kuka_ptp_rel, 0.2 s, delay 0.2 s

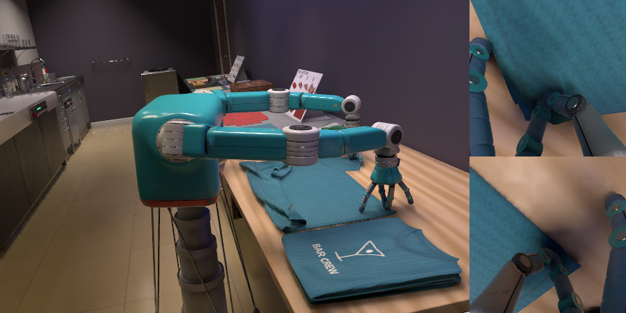R joints 84 32 -75 49 -91 83 -65, 615 -197 817, 0 0 -100, 16 -99 0, 0, tips 0 -1 123, 75 0 122, 0 4 126, -75 0 122. L joints 81 37 -73 44 -91 84 -145, 628 282 816, 0 -1 -100, -98 -21 0, 0, tips 0 4 124, 75 0 122, 0 -2 126, -84 0 118. Torso joints 358. Base. Camera 261 -1361 1357, -6 96 -29, 99 3 -11

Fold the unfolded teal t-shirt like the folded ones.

; hold
